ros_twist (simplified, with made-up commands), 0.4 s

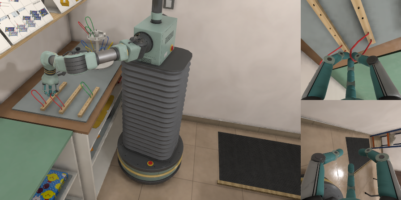R -90 -394 469, -63 -53 -57, -78 42 47, 45, tips 0 -31 147, 27 15 146, -27 16 147. L 481 466 889, 17 4 -98, -96 -22 -18, 6, tips 0 11 147, 10 -6 146, -9 -5 147. Base. Camera -494 1366 1781, 29 -75 -60, -92 -39 5

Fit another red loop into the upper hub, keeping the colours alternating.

right_twist: {linear: {x: 0.000, y: 0.000, z: 0.000}, angular: {x: 0.00, y: 0.00, z: 0.00}}
right_gripper: {position: 0.045}
right_thumb: {thumb_x: 0.000, thumb_y: 0.000, thumb_z: 0.000}
right_index: {index_x: 0.000, index_y: 0.000, index_z: 0.000}
right_middle: {middle_x: 0.000, middle_y: 0.000, middle_z: 0.000}
left_twist: {linear: {x: -0.036, y: -0.011, z: 0.072}, angular: {x: 0.00, y: 0.00, z: 0.00}}
left_gripper: {position: 0.000}
left_thumb: {thumb_x: 0.000, thumb_y: 0.010, thumb_z: -0.002}
left_index: {index_x: -0.010, index_y: 0.008, index_z: 0.001}
left_middle: {middle_x: 0.006, middle_y: 0.003, middle_z: -0.002}
cmd_vel: {linear: {x: 0.000, y: 0.000}, angular: {z: 0.000}}
